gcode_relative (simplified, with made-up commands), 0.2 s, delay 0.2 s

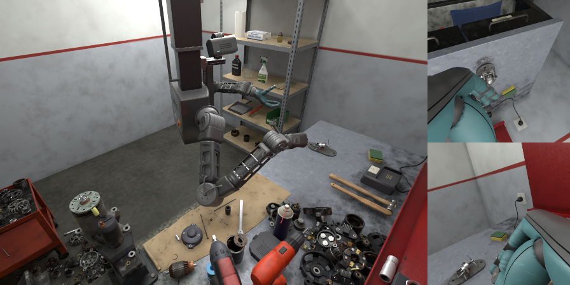R 410 -408 1177, 48 64 -60, 87 -45 21, 0, tips 22 45 82, 17 49 125, 6 44 75, -10 40 68. L 571 36 1209, 74 -58 34, -27 21 94, 96, tips 15 12 123, 21 -106 124, 4 -106 125, -13 -107 122. Base. Camera -240 -1128 1768, 26 79 -56, 95 -32 -2

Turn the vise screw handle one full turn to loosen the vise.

T1 M100 (thumb) 0.0 -0.1 -1.0
T1 M100 (index) 0.1 -0.9 -0.2
M100 (base) -1.3 -0.2 -1.5
